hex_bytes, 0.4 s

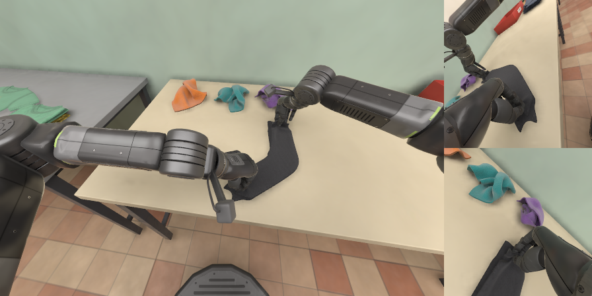R 224 374 464, 0 100 -2, 8 2 100, 0, tips 13 41 123, 21 53 126, 3 54 125, -14 54 123, -30 55 110. L 52 375 189, 6 100 3, -88 7 -46, 0, tips 15 -43 123, 22 -48 125, 6 -53 126, -13 -54 122, -29 -54 110. Base. Head 0 34. Camera 399, 0 75 66, 100 0 0

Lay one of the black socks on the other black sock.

8148218058008008008E67FA7018167EF8CC7F18098947FC80284F7E68228A07F57FF8307FE8008008009DD7F78EA8167FA73C8037FA7817EF80E7B97DE81977A7F1800800800800800
